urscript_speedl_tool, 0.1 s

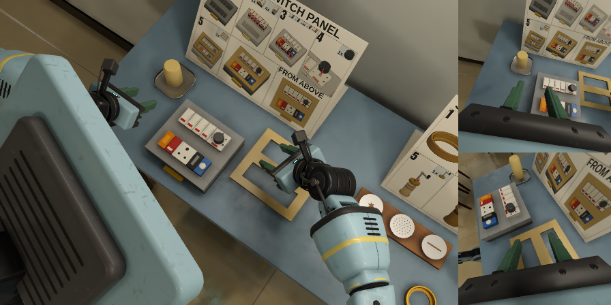R 100 977 340, -45 72 53, 77 0 64, 54. L -201 888 449, 40 75 53, 80 -1 -60, 43. Base. Camera 1082, -1 94 34, 100 1 0

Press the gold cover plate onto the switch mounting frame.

speedl(in_tool([-0.101, 0.029, 0.006, 0.40, 0.08, -0.39]), a=5) # right
rq_move(130) # right
speedl(in_tool([0.000, 0.000, 0.000, 0.00, 0.00, 0.00]), a=5) # left
rq_move(155) # left
set_base([0.000, 0.000, 0.00])
